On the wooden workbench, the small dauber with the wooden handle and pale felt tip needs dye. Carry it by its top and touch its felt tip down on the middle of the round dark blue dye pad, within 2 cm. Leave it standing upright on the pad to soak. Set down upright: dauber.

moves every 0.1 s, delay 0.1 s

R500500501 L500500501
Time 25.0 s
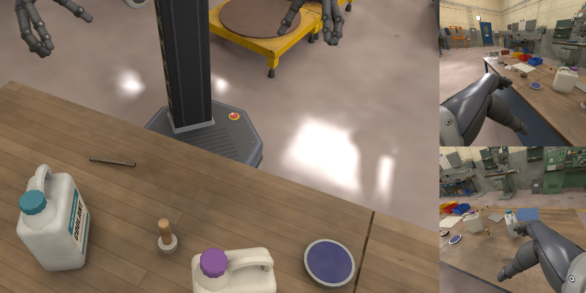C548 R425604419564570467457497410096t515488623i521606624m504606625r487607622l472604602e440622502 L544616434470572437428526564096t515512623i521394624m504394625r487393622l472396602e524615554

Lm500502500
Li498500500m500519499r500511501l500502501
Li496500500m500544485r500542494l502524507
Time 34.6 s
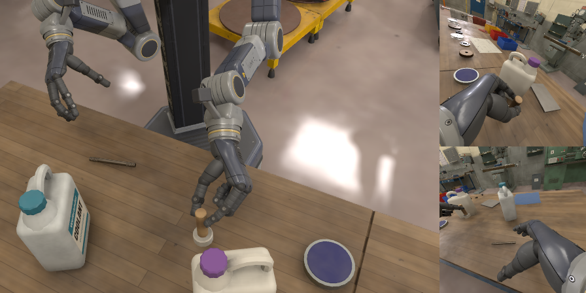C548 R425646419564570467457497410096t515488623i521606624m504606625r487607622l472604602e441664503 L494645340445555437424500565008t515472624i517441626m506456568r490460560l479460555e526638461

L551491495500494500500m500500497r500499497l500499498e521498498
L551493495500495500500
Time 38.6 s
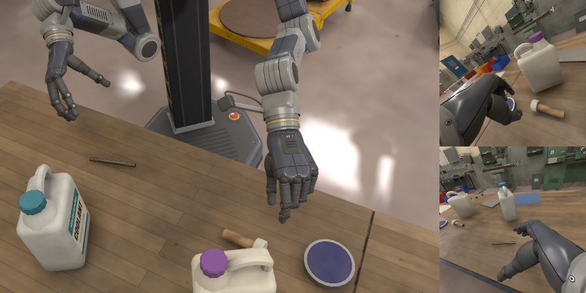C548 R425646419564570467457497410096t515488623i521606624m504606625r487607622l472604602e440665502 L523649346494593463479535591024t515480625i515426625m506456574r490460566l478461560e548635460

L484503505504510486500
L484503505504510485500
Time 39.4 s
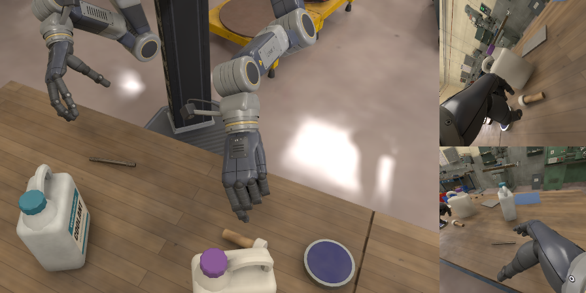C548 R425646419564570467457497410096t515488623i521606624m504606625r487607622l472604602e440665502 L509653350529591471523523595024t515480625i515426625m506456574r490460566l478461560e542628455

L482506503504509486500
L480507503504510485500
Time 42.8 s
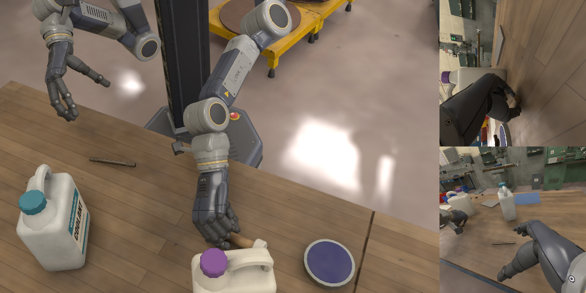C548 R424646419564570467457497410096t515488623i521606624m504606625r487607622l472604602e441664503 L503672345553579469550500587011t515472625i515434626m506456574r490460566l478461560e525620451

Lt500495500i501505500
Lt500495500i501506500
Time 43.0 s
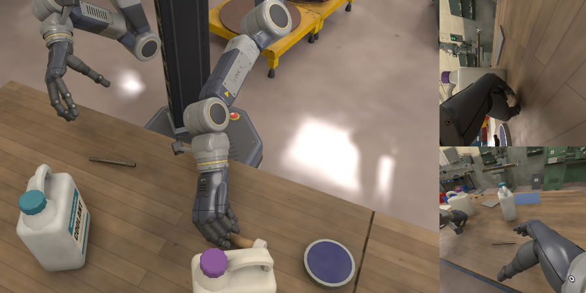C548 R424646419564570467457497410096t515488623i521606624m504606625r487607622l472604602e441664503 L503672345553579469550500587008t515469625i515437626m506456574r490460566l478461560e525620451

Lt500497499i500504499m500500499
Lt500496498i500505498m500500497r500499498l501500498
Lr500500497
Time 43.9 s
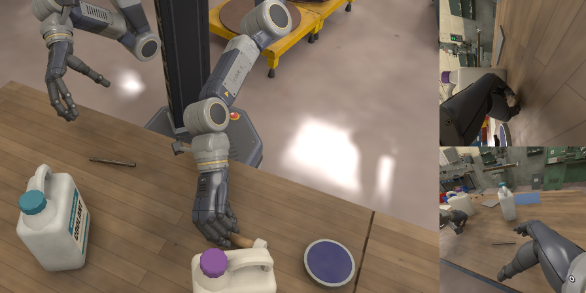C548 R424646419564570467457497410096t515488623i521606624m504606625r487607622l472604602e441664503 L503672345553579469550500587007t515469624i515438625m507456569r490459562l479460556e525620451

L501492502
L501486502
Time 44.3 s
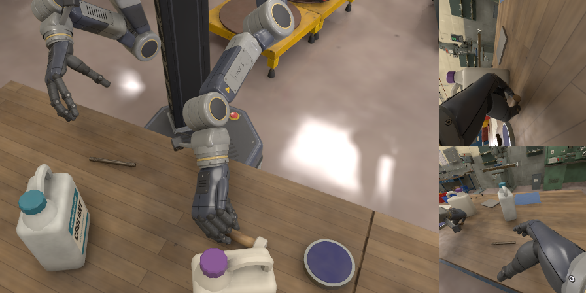C548 R425646419564570467457497410096t515488623i521606624m504606625r487607622l472604602e441664503 L503667345553579469550500586007t515469624i515438625m507456569r490459561l479460555e527620451

L501483503
L500488502
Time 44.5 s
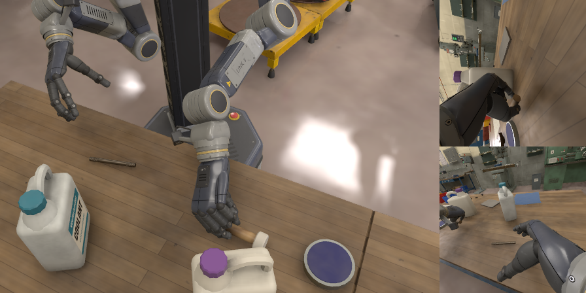C548 R425646419564570467457497410096t515488623i521606624m504606625r487607622l472604602e441664503 L503664345553579469550500587007t515469624i515438625m507456569r490459561l479460555e528620451

L501494501
hold
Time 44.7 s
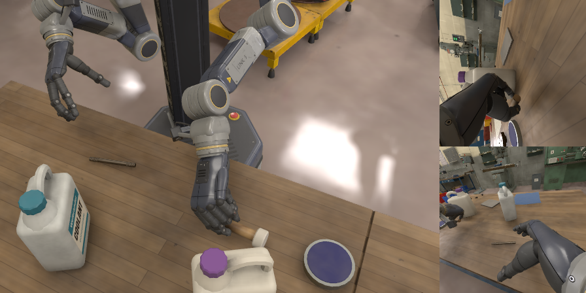C548 R425646419564570467457497410096t515488623i521606624m504606625r487607622l472604602e441664503 L503662345553579469550500586007t515469624i515438625m507456569r490459561l479460555e529620451

hold
hold
hold
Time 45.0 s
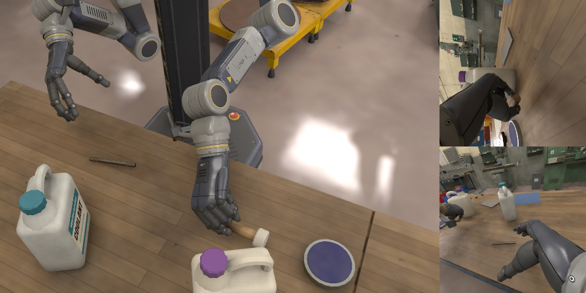C548 R424646419564570467457497410096t515488623i521606624m504606625r487607622l472604602e441664503 L503661345553579469550500587007t515469624i515438625m507456569r490459561l479460555e529619450

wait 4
L502495503500498503500
L505491504499496506500
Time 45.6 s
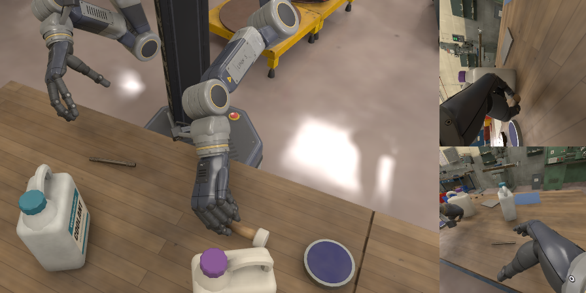C548 R424646419564570467457497410096t515488623i521606624m504606625r487607622l472604602e441664503 L503661345553579469550500587007t515469624i515438625m507456569r490459561l479460555e529619451

L509487503497494509500
L512484503497492512500
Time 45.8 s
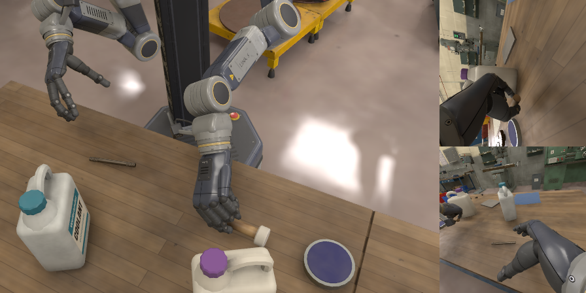C548 R424646419564570467457497410096t515488623i521606624m504606625r487607622l472604602e441664503 L503660346551580470548502588007t515469624i515438625m507456569r490459561l479460555e531620451

L514484502497491514500
L514487501496490515500e517504503
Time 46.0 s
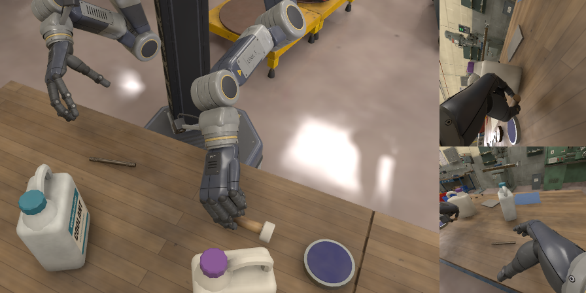C548 R425646419564570467457497410096t515488623i521606624m504606625r487607622l472604602e441664503 L506657346545585471542509591007t515469624i515438625m507456569r490459561l479460555e535622451

L515488501496490516500
L516489500496490515500
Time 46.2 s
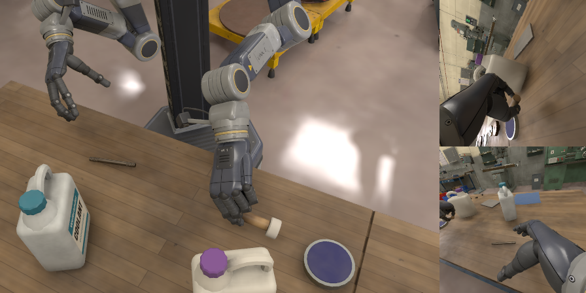C548 R425646419564570467457497410096t515488623i521606624m504606625r487607622l472604602e441664502 L509654346537589472533516593007t515469624i515438625m507456569r490459561l479460555e538623452

L515490500497490515500
L514492500497490515500
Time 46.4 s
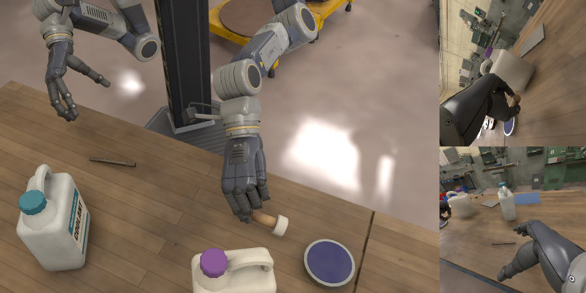C548 R425646419564570467457497410096t515488623i521606624m504606625r487607622l472604602e440665502 L512652346528592472523522595007t515469624i515438625m507456569r490459561l479460555e542624453

L515492499496490515500
L515493498496490515500
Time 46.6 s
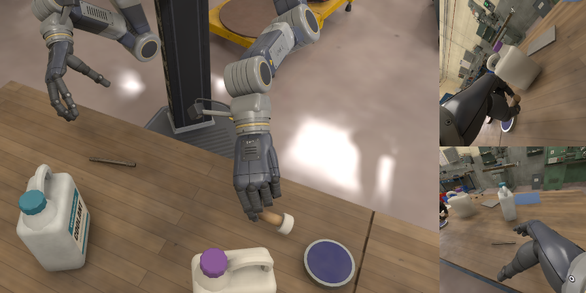C548 R425646419564570467457497410096t515488623i521606624m504606625r487607622l472604602e440665502 L515650346519594472513526596007t515469624i515438625m507456569r490459561l479460555e544626454

L515494499496490515500
L515494499496490515500
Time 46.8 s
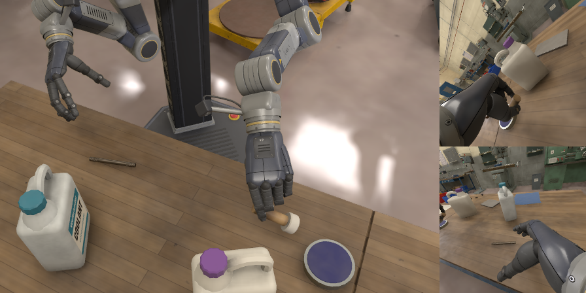C548 R425646419564570467457497410096t515488623i521606624m504606625r487607622l472604602e440665502 L517649345510595470502530595007t515469624i515438625m507456569r490459561l479460555e545627455

L515495498496490516500
L514496498496490515500
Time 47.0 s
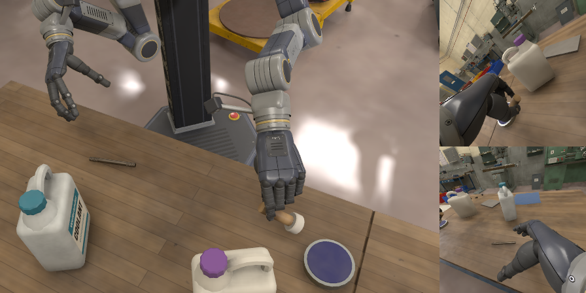C548 R425646419564570467457497410096t515488623i521606624m504606625r487607622l472604602e440665502 L520648345503595468494532595007t515469624i515438625m507456569r490459561l479460555e547629456

L515496498496490515500
L514496498496490515500
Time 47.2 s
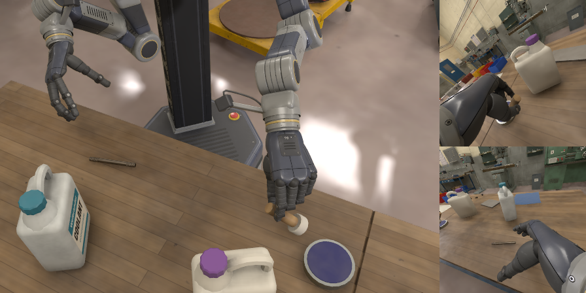C548 R425646419564570467457497410096t515488623i521606624m504606625r487607622l472604602e440665502 L523647344492593465480533592007t515469624i515438625m507456569r490459561l479460555e547631458

L514497498497490515500
L515497498497490515500
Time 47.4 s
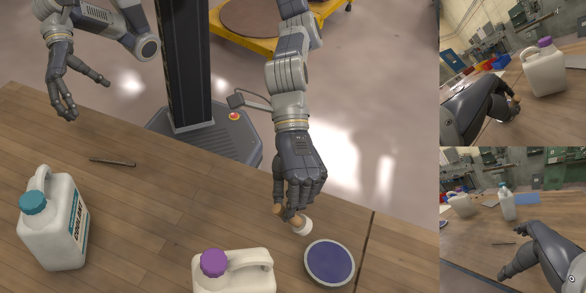C548 R425646419564570467457497410096t515488623i521606624m504606625r487607622l472604602e440665502 L526646343484591461469533589007t515469624i515438625m507456569r490459561l479460555e548632459

L515498497496490515500
L515499497496490515500
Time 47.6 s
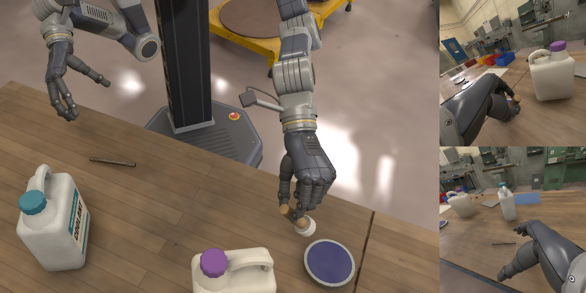C548 R425646419564570467457497410096t515488623i521606624m504606625r487607622l472604602e440665502 L529645342477588458458530586007t515469624i515438625m507456569r490459561l479460555e548633459

L515499497496489516500
L515500497496489516500
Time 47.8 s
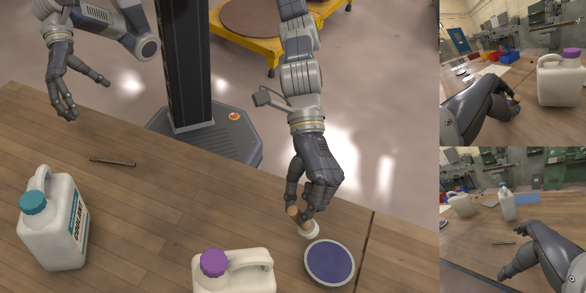C548 R425646419564570467457497410096t515488623i521606624m504606625r487607622l472604602e440665502 L532645341470583453448527581007t515469624i515438625m507456569r490459561l479460555e548634460

L515501496496490515500
L515501495496490515500
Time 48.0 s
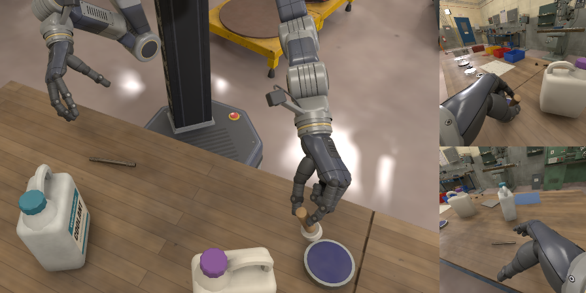C548 R425646419564570467457497410096t515488623i521606624m504606625r487607622l472604602e440665502 L535645340464577448438522576007t515469624i515438625m507456569r490459561l479460555e548636461

L515501494496490515500t501496499m500500499
L516502494497490515500
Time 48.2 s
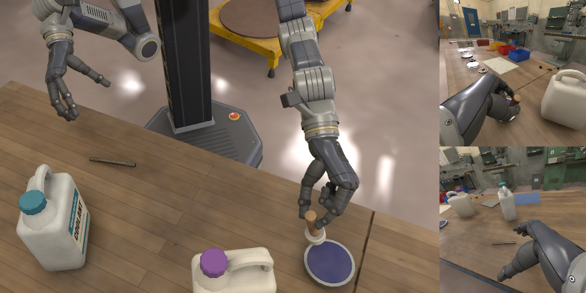C548 R425646419564570467457497410096t515488623i521606624m504606625r487607622l472604602e440665502 L539645338459571443430516570007t515469624i515438625m507456569r490459561l479460555e547636461

L517503494497490514500
L517504493496491513500
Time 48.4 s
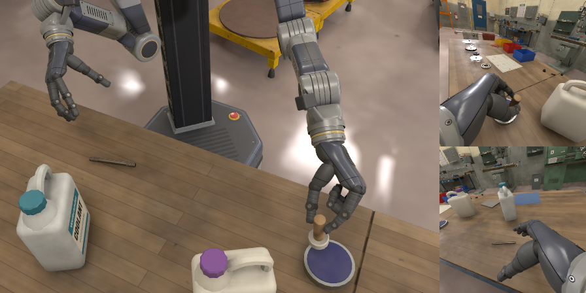C548 R425646419564570467457497410096t515488623i521606624m504606625r487607622l472604602e440665502 L542645336456565438424509564007t515469624i515438625m507456568r490459561l479460555e547636461

L515504492497494509500
L513504492499497504500
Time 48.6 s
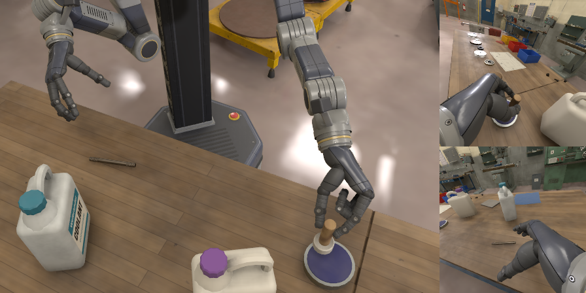C548 R425646419564570467457497410096t515488623i521606624m504606625r487607622l472604602e440665502 L546646334454558433419502558007t515469624i515438625m507456568r490459561l479460555e546636461

L508502496500499502500
L503500500
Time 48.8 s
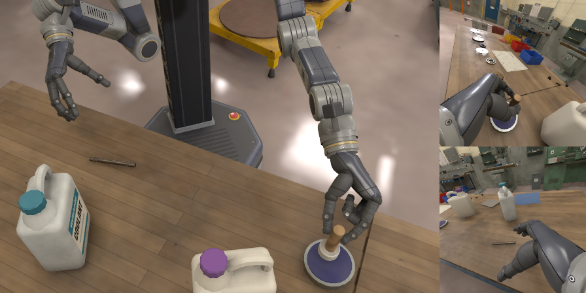C548 R425646419564570467457497410096t515488623i521606624m504606625r487607622l472604602e440665502 L549647332453556432417500556007t515469624i515438625m507456568r490459561l479460555e547634460

hold
hold
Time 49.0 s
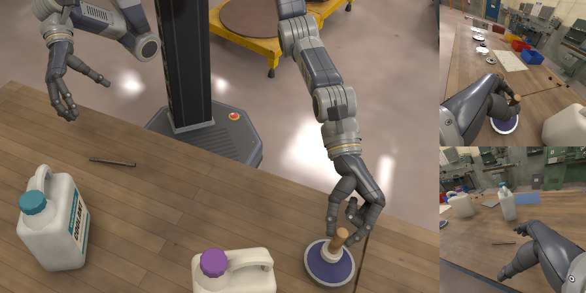C548 R425646419564570467457497410096t515488623i521606624m504606625r487607622l472604602e440665502 L549648332453556432417499556007t515469624i515438625m507456568r490459561l479460555e547633459

L500503501498500499500
L501508500497500499500
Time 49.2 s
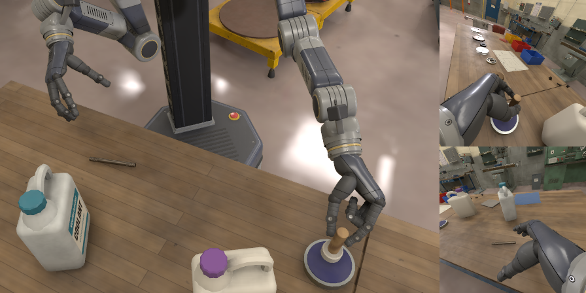C548 R425646419564570467457497410096t515488623i521606624m504606625r487607622l472604602e440665502 L549648332453556432417499556007t515469624i515438625m507456568r490459561l479460555e547633459

L501510500497500499500
L500507500497500499500
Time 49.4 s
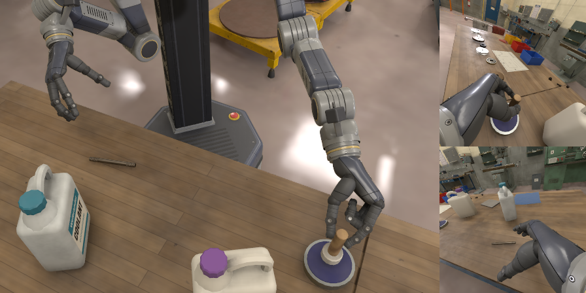C548 R425646419564570467457497410096t515488623i521606624m504606625r487607622l472604602e440665502 L550650331453555430417501556007t515469624i515438625m507456568r490459561l479460555e547634460

L500506501
L500505501499500500500
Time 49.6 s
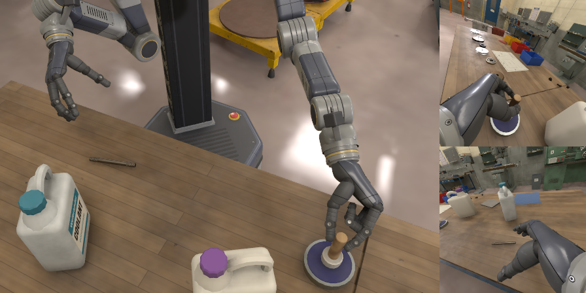C548 R425646419564570467457497410096t515488623i521606624m504606625r487607622l472604602e440665502 L550651331454554429417503556007t515469624i515438625m507456568r490459561l479460555e546635460

L501505501
L500503501
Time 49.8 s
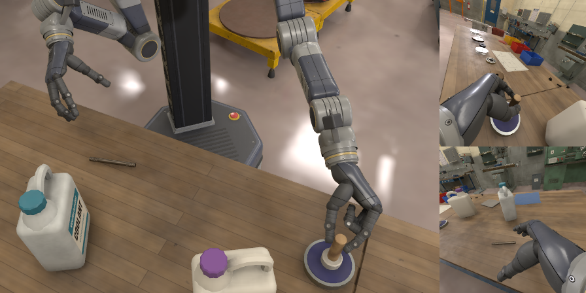C548 R425646419564570467457497410096t515488623i521606624m504606625r487607622l472604602e440665502 L550653331454553429417503556007t515469624i515438625m507456568r490459561l479460555e546635461

L500502502
hold
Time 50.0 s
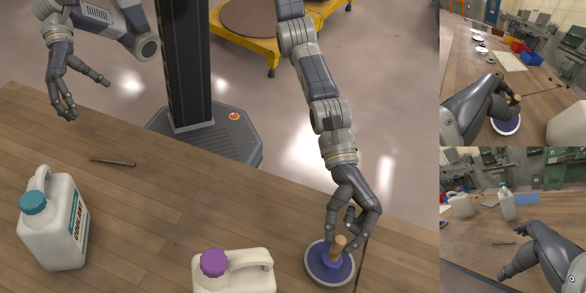C548 R425646419564570467457497410096t515488623i521606624m504606625r487607622l472604602e440665502 L550653331454553429417503556007t516469624i515438625m507456568r490459561l479460555e546635461

hold
Lt499497499
L501501502t500499500i500501500e504499501
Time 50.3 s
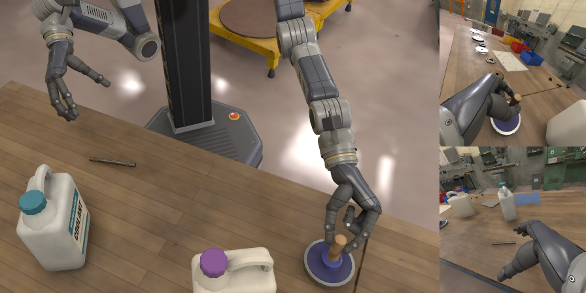C548 R425646419564570467457497410096t515488623i521606624m504606625r487607622l472604602e440665502 L550653331454553429417503556007t516469624i515438625m507456568r490459561l479460555e546635461

L501501503t500501500i500499500
L502501504t500502500i500498500
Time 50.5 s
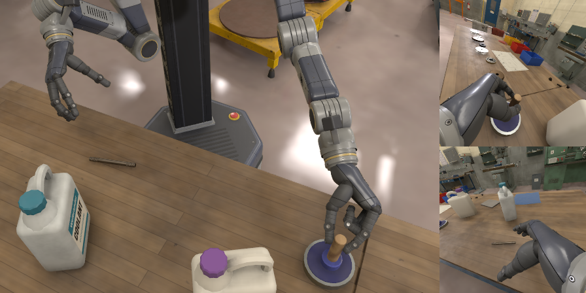C548 R425646419564570467457497410096t515488623i521606624m504606625r487607622l472604602e440665502 L550653331454553429417504556007t517469624i515437625m507456568r490459561l479460555e547635461

L503497506t500503500i500496500
L506491509t500504500i500495500
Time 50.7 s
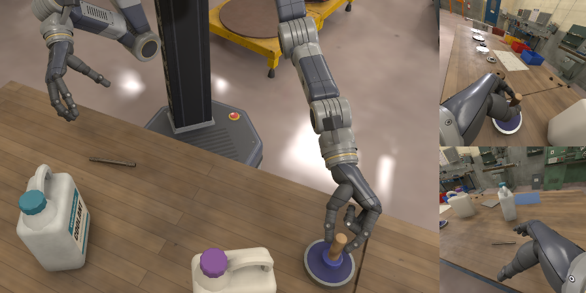C548 R425646419564570467457497410096t515488623i521606624m504606625r487607622l472604602e440664502 L550654332454553429417503556009t516470624i515436625m507456568r490459561l479460555e547636461

L508486514t499512500i499488500m500500502r500500502l500500502
L511483518t499516500i500484500l500501502
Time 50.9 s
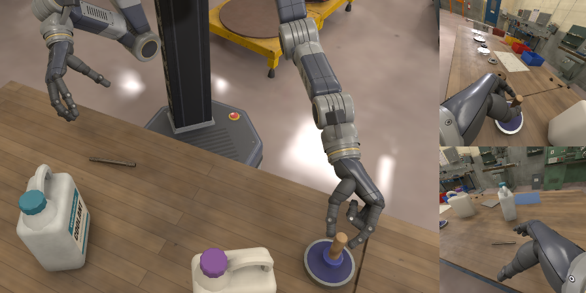C548 R425646419564570467457497410096t515488623i521606624m504606625r487607622l472604602e441664502 L552652334454553429417503556013t516473624i515433625m507456568r490459561l479460555e548637463

L513478522t499514500i500487500l500501503
L515474524m500501504r500500502
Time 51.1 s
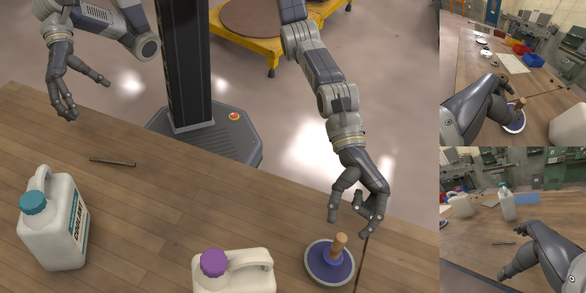C548 R425646419564570467457497410096t515488623i521606624m504606625r487607622l472604602e440664502 L554649337454553429417503556025t516480624i515425626m507456570r490459563l479460556e550640466

L514475523r500500502l500500502
L512477520m500500503r500500502
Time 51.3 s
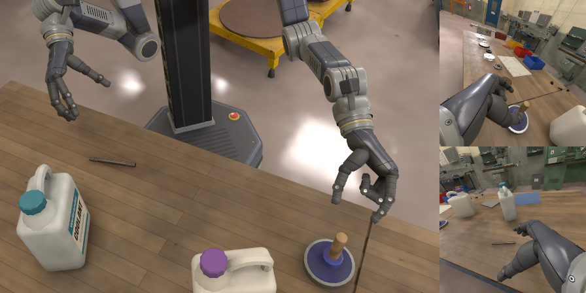C548 R425646419564570467457497410096t515488623i521606624m504606625r487607622l472604602e440664502 L558642344454553429417503556035t515488624i515418625m507457572r490459564l478461558e552643469

L509482515r500500502
L506488510
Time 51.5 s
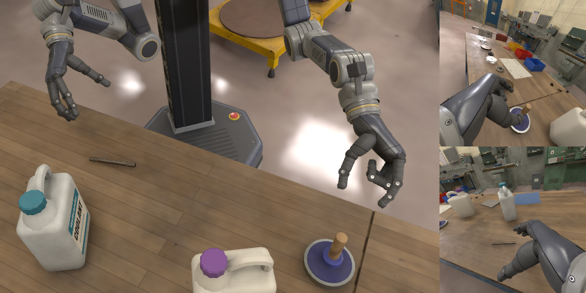C548 R425646419564570467457497410096t515488623i521606624m504606625r487607622l472604602e440664502 L561637348454553429417503556036t515489624i515418625m507457573r490459565l478461559e554644471

L502494506
hold
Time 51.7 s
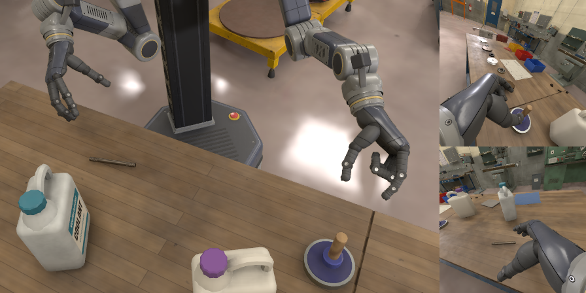C548 R425646419564570467457497410096t515488623i521606624m504606625r487607622l472604602e440664502 L562635349454553429417503556036t515489624i515418625m507456574r490459566l478461559e555644471

L500499501
Lm500500501
